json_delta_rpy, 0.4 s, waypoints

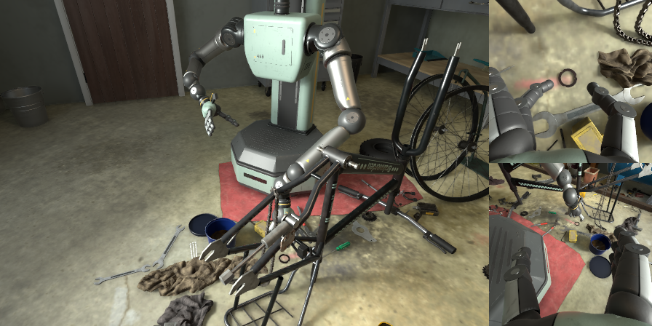R 344 -121 407, 26 84 -47, 97 -22 13, 126, tips 0 -75 145, 23 74 147, 0 74 147, -23 74 147. L 538 310 79, 38 26 -89, 58 -82 1, 54, tips 0 36 145, 23 -103 129, 0 -35 147, -23 -103 129. Camera 1340 685 1002, -70 -49 -53, -56 83 -2

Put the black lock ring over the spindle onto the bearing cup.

{"right": {"position": {"x": 0.0, "y": 0.0, "z": -0.5}, "rotation": {"roll": 0.0, "pitch": 0.0, "yaw": 0.1}}, "left": {"position": {"x": 7.3, "y": 11.9, "z": -65.7}, "rotation": {"roll": 0.3, "pitch": -5.4, "yaw": 0.2}, "thumb": {"thumb_x": 0.0, "thumb_y": 0.1, "thumb_z": -0.1}, "index": {"index_x": 0.0, "index_y": 0.5, "index_z": 0.4}, "middle": {"middle_x": 0.0, "middle_y": -0.5, "middle_z": -0.1}, "ring": {"ring_x": 0.0, "ring_y": 0.3, "ring_z": 0.2}}}
